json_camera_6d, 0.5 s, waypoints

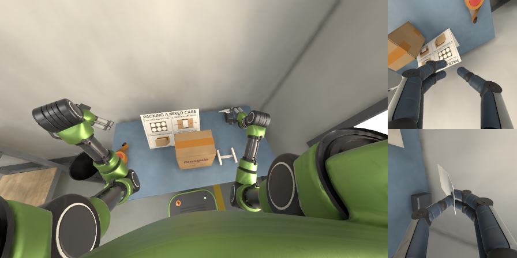R 242 -110 807, -26 -55 79, -11 -80 -59, 0, tips 0 -5 143, 12 7 146, -12 7 146. L -399 -30 582, 11 17 98, -88 -45 18, 19, tips 0 18 144, 12 -19 146, -12 -19 146. Base. Camera 998, 0 -51 -86
{"right": {"position": [0.242, -0.110, 0.807], "rotation": [-0.959, 0.242, -0.151, -0.109, -0.800, -0.590], "gripper": 0.000, "thumb": [0.000, -0.005, 0.143], "index": [0.012, 0.007, 0.146], "middle": [-0.012, 0.007, 0.146]}, "left": {"position": [-0.399, -0.030, 0.582], "rotation": [-0.469, 0.877, -0.102, -0.876, -0.448, 0.179], "gripper": 0.019, "thumb": [0.000, 0.018, 0.144], "index": [0.012, -0.019, 0.146], "middle": [-0.012, -0.019, 0.146]}, "base": [0.000, 0.000, 0.000]}

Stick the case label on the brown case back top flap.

{"right": {"position": [0.146, -0.056, 0.739], "rotation": [-0.731, 0.601, -0.323, -0.291, -0.703, -0.649], "gripper": 0.000, "thumb": [0.000, 0.012, 0.135], "index": [0.012, -0.012, 0.135], "middle": [-0.012, -0.013, 0.136]}, "left": {"position": [-0.274, 0.000, 0.636], "rotation": [-0.713, 0.686, -0.144, -0.686, -0.639, 0.349], "gripper": 0.024, "thumb": [0.000, 0.021, 0.146], "index": [0.012, -0.021, 0.147], "middle": [-0.012, -0.021, 0.147]}, "base": [0.000, 0.000, 0.000]}
